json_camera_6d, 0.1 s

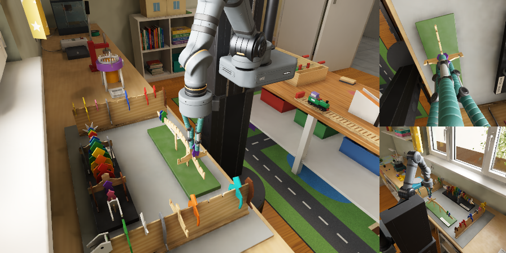R 19 63 866, 1 83 56, -55 48 -68, 8. Base. Camera 710, 0 -83 -56
{"arm": {"position": [0.019, 0.063, 0.866], "rotation": [0.834, 0.304, -0.461, -0.552, 0.475, -0.685], "gripper": 0.008}, "base": [0.000, 0.000, 0.000]}

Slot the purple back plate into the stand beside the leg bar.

{"arm": {"position": [0.019, 0.077, 0.876], "rotation": [0.833, 0.305, -0.461, -0.553, 0.471, -0.687], "gripper": 0.000}, "base": [0.000, 0.000, 0.000]}
